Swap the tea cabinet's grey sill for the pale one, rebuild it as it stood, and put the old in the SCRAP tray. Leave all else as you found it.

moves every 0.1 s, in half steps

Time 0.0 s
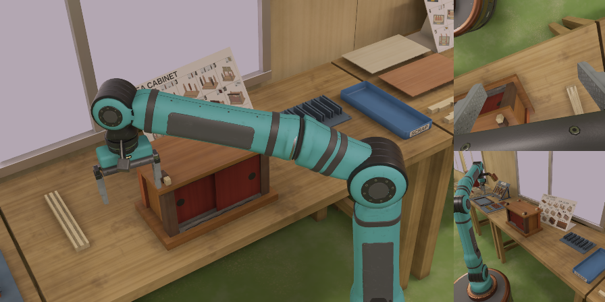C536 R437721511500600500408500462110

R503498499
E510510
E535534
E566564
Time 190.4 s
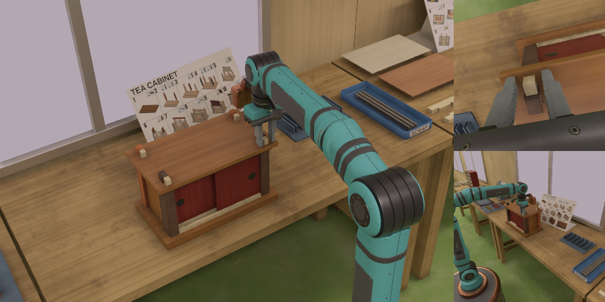C536 R516755602500600499415500448030

R501470494502500501540
R500452481502500501540
R499438464500500500540
R493426442500500500524
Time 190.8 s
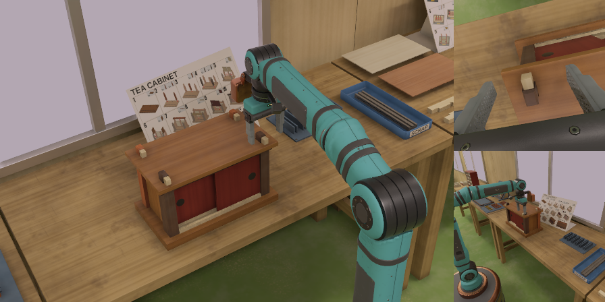C536 R516748598500600500415500448090

R492418425
R491414412
R490414409
R491418415
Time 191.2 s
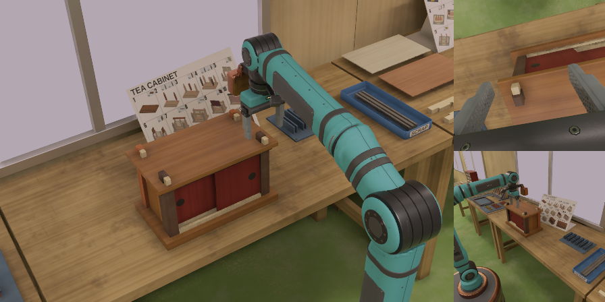C536 R514733584500600500415500448090

R492424422
R494440438
R495458455
R499478476
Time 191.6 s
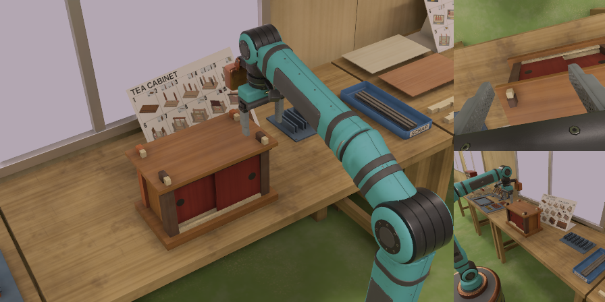C536 R513724574500600500415500448090

hold
hold
hold
hold
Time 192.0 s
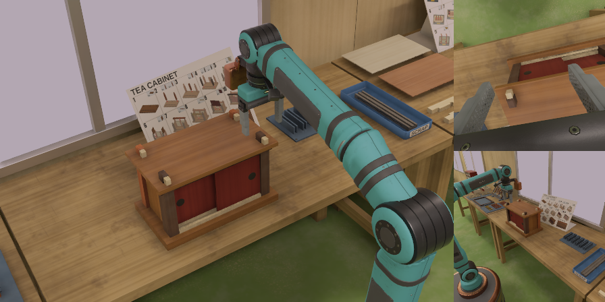C536 R513723574500600500415500448090

hold
hold
hold
hold
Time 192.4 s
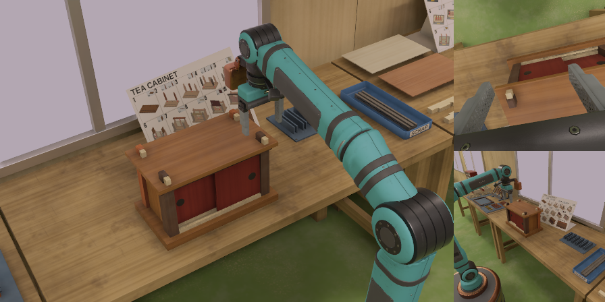C536 R513723574500600500415500448090

hold
hold
hold
hold
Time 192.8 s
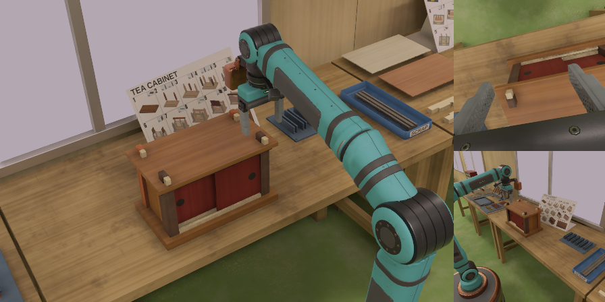C536 R513723574500600500415500448090

done
